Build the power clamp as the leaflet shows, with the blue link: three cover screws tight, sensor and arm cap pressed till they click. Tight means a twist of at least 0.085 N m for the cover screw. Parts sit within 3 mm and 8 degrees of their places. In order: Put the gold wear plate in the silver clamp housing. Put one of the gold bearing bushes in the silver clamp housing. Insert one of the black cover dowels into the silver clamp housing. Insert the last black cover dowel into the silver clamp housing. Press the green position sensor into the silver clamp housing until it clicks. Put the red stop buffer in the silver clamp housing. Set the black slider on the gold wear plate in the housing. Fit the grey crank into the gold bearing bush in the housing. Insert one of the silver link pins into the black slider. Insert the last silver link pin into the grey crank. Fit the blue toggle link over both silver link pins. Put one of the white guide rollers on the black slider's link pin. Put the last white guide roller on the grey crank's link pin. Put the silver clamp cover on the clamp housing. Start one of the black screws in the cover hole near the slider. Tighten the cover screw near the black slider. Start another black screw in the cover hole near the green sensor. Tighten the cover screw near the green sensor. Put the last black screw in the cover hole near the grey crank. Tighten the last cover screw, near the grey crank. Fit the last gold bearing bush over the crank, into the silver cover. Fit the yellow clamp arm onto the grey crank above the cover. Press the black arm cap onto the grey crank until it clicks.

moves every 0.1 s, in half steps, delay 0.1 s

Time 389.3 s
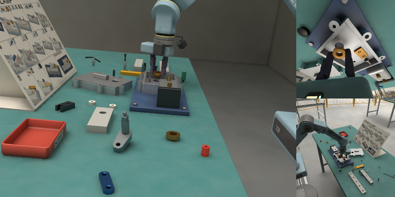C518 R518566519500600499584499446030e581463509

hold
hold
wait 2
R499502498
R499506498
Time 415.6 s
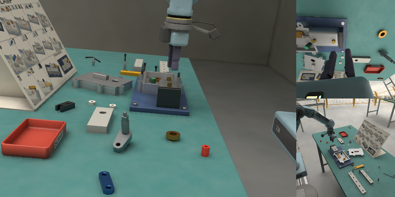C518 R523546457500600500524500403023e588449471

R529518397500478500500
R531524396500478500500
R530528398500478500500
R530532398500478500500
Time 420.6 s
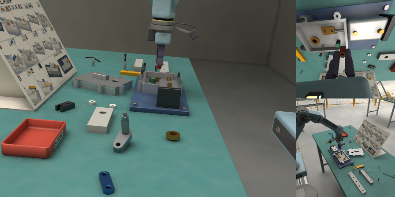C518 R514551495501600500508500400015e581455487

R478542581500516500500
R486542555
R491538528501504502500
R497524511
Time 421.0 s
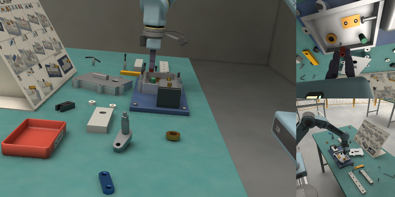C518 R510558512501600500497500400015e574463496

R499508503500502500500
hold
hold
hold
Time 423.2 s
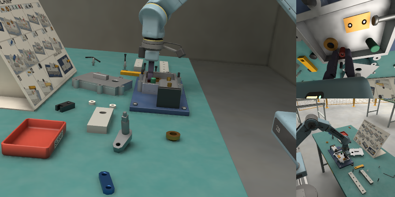C518 R509568514500600500496500400023e570467498

R498484497
R496456493500498500500
R480438475501488502500
R455434448500472504500
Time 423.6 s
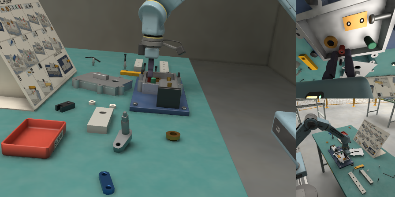C518 R509564513500600500496500400020e572465497

R433450423500460504511
R424470410499454505500
R418490405497454507500
R419502406497454507500
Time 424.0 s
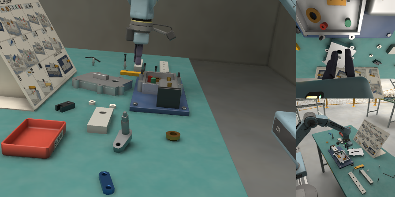C518 R498553501497600500519501402020e569465491

R419510406497452507500
R420518408496452505500
R419526406496452505500
R423530409497454507500
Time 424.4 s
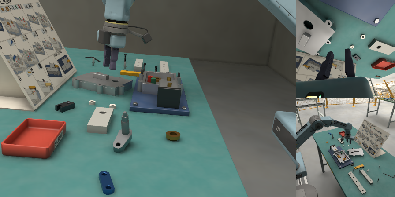C518 R478554478494600495556500417031e558477485

R428536415494458506500
R432546421493462504500
R446552437495468503500
R467548459499480503500
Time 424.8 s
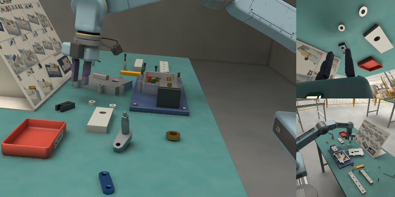C518 R462562460493599490580499439031e545497476

R485530483499492503500
R495514496
hold
R500500500500500500500
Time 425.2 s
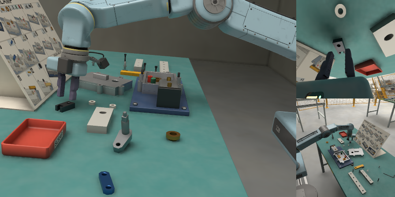C518 R458569454493599488585500447031e541507471

hold
hold
R500512500
R498522501500498500500
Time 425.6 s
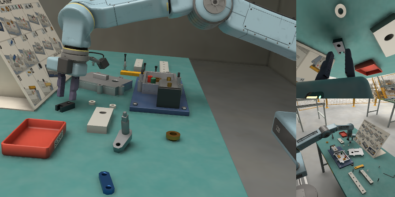C518 R458569454493599488585500447031e541507471

R496526500
R496520500
R497512499
hold
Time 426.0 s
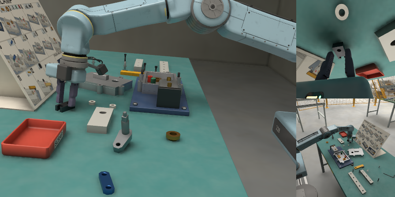C518 R457573454493599488586500448031e540510471

hold
R500500500500500500486
hold
hold
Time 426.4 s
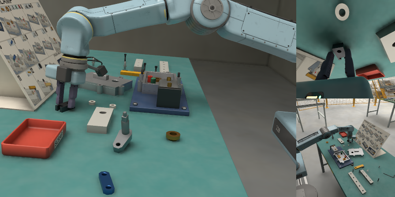C518 R457574454493599488586500448027e540510471

hold
hold
hold
R500500500500500500490
hold
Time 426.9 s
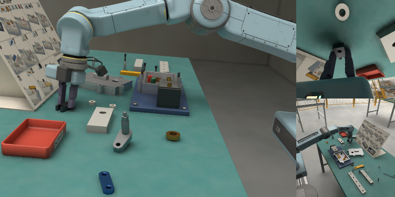C518 R457574454493599488586500448024e540510471

hold
hold
hold
R504476502
R510452506500498500500
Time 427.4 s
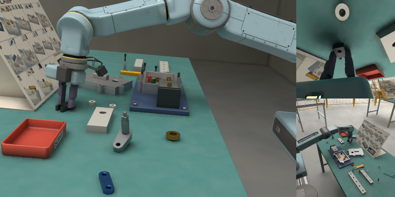C518 R457574454493599488586500448023e540510471

R529436522500494500500
R550438538500490500500
R565442550500486500500
R574452554500484500500
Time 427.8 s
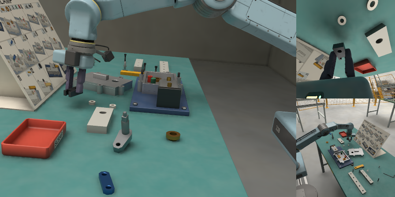C518 R461564457493599488587500451023e545496476

R578462556499482498500
R582466560499482498500e562426561
R582472560500482500500
R582478560500482500500
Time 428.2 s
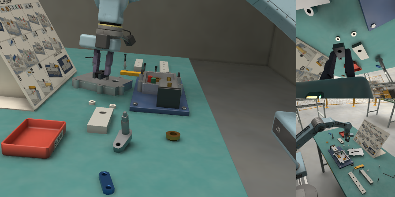C518 R478555469495599487592500462023e558477489

R582482560500482500500
R581486561499482498500
R583492562499482498500
R583498562500482500500
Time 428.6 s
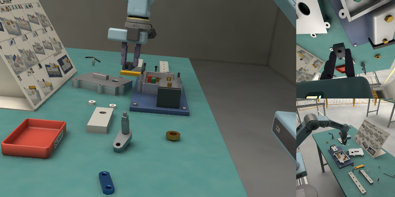C518 R498550484496599487597500476023e572465499

R583506562502482499500
R582514560502482499500
R573528552499484498500
R562542545499486498500
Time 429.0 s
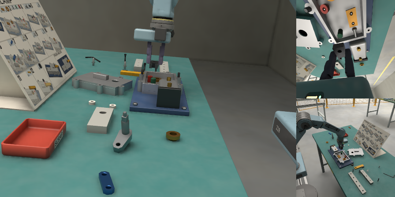C518 R516552497498599487599500490023e585458506

R539546530500492500500
R518542515500496500500
R505524504
hold
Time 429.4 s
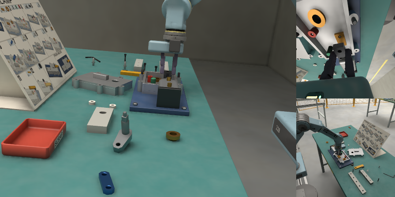C518 R525561504500599487600500497023e588459511

hold
R500498500
hold
R500502500
R500504500
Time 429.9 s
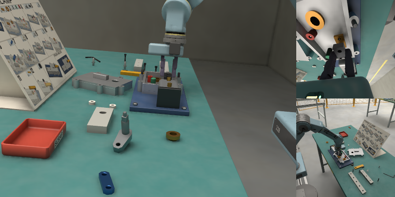C518 R525562504500599487600500497023e588459511

R500506500
R500506500
R500506500
R500506500
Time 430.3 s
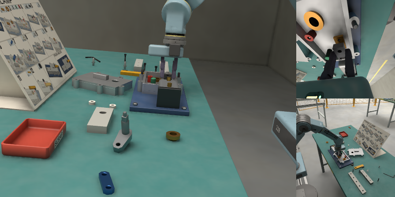C518 R525563504500599487600500497023e587460512

R500508500
R500510500
R501510502
R501510502
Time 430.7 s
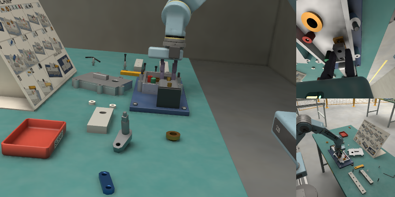C518 R525565504500599486600500497023e586461512

R501508502
hold
R501502502503500501500
hold
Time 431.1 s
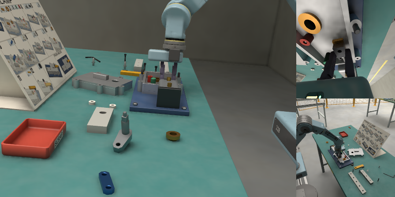C518 R526566504500599486600500497023e585461512

hold
R498502501499500498514
R498502501500500500504
R501500502500500500500
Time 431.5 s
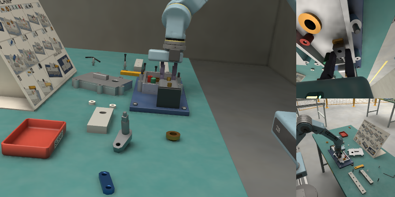C518 R526566504500599487600500497023e585461512

R502500499
R500498500
R498480497
R498456492503500501500
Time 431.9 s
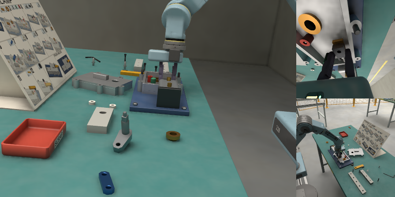C518 R526567504500599487600500497028e585461512

R492440467505502501500
R482438439507506500490
R475448419511508498500
R474458413513508499500
